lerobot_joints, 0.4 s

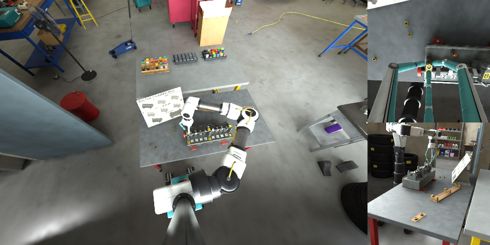R joints 88 48 -93 108 -94 86 1, 452 -142 185, 0 0 -100, -50 -87 0, 24, tips 0 -18 199, 16 9 200, -16 9 200. Torso joints 431. Base. Camera 45 -23 1136, 45 -10 -89, -23 -97 0
{"j1.pos": 87.8, "j2.pos": 47.6, "j3.pos": -92.9, "j4.pos": 108.3, "j5.pos": -93.6, "j6.pos": 85.8, "j7.pos": 0.7, "grip.pos": 14, "thumb_x.pos": 0.0, "thumb_y.pos": -18.3, "thumb_z.pos": 199.4, "index_x.pos": 15.9, "index_y.pos": 9.2, "index_z.pos": 199.6, "middle_x.pos": -16.3, "middle_y.pos": 9.4, "middle_z.pos": 199.6, "t1.pos": 430.5, "forward.pos": 0.0, "left.pos": 0.0, "turn_left.pos": 0.0}

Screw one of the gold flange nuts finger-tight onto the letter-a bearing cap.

{"j1.pos": 87.9, "j2.pos": 47.7, "j3.pos": -93.0, "j4.pos": 108.2, "j5.pos": -93.2, "j6.pos": 85.8, "j7.pos": -61.1, "grip.pos": 14, "thumb_x.pos": 0.0, "thumb_y.pos": -18.3, "thumb_z.pos": 199.4, "index_x.pos": 16.5, "index_y.pos": 8.9, "index_z.pos": 199.6, "middle_x.pos": -16.4, "middle_y.pos": 9.5, "middle_z.pos": 199.5, "t1.pos": 430.2, "forward.pos": 0.0, "left.pos": -0.1, "turn_left.pos": 0.0}
